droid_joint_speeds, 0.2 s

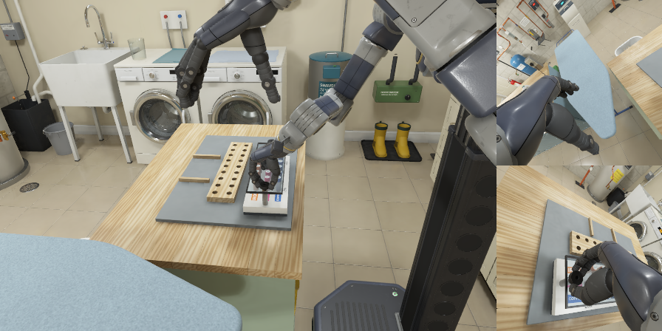R joints -10 30 -60 87 -12 -103 89, 415 45 113, 0 1 -100, 91 -42 0, 20, tips 14 28 124, 23 64 125, 6 63 125, -10 43 56, -22 42 51. L joints 81 90 -49 106 86 -96 23, 420 362 471, 0 0 -100, -100 0 0, 96, tips 15 12 123, 21 -106 124, 4 -106 125, -13 -107 122, -28 -104 102. Torso joints 685. Base. Camera 321 816 627, 15 -85 -50, -99 -15 -5

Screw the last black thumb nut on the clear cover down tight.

[0.06, -0.02, -0.03, 0.04, 0.01, 0.07, -0.13, 0.78, -0.018, -0.078, 0.020, 0.007, 0.048, 0.012, 0.000, 0.038, 0.011, 0.000, 0.000, 0.000, 0.000, 0.000, 0.000, 0.00, 0.00, 0.00, 0.00, 0.00, 0.00, 0.00, 0.00, 0.000, 0.000, 0.000, 0.000, 0.000, 0.000, 0.000, 0.000, 0.000, 0.000, 0.000, 0.000, 0.000, 0.000, 0.000, 0.000, 0.000, 0.000, 0.00]
